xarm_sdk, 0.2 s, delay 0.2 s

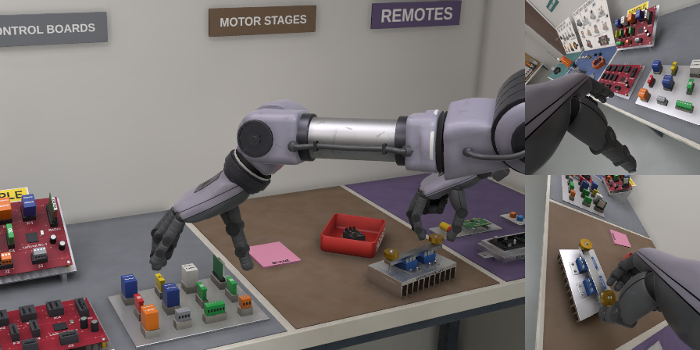R 283 -412 942, 0 -1 -100, 100 -6 0, 36, tips 15 21 124, 23 72 125, 5 72 125, -11 40 66, -27 38 59. L 622 -17 1035, 0 0 -100, -100 0 0, 96, tips 15 12 123, 26 -105 124, 5 -106 125, -16 -106 122, -40 -102 103. Base. Camera 385 926 1483, 16 -94 -32, -99 -17 2
right.set_servo_cartesian([282.5, -411.8, 942.0, 180.0, 0.5, 86.4])
right.set_gripper_position(317)
right.move_thumb(15.1, 21.4, 124.2)
right.move_index(22.8, 72.4, 125.4)
right.move_middle(5.0, 72.1, 125.1)
right.move_ring(-11.3, 40.1, 65.7)
right.move_little(-27.1, 37.7, 59.4)
left.set_servo_cartesian([622.2, -17.0, 1035.4, 179.9, 0.0, -90.0])
left.set_gripper_position(850)
left.move_thumb(15.0, 12.0, 123.1)
left.move_index(25.9, -105.4, 124.4)
left.move_middle(5.0, -106.2, 125.3)
left.move_ring(-16.1, -106.3, 121.7)
left.move_little(-39.7, -102.0, 103.2)
base.move(0.0, 0.0, 0.0)

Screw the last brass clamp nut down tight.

right.set_servo_cartesian([281.7, -412.7, 941.6, 180.2, -0.1, 128.5])
right.set_gripper_position(318)
right.move_thumb(14.7, 22.1, 124.2)
right.move_index(23.2, 72.8, 125.2)
right.move_middle(5.0, 72.4, 125.1)
right.move_ring(-11.4, 40.3, 65.5)
left.set_servo_cartesian([622.5, -17.0, 1035.6, 180.0, 0.0, -90.0])
base.move(0.2, 0.1, 0.0)
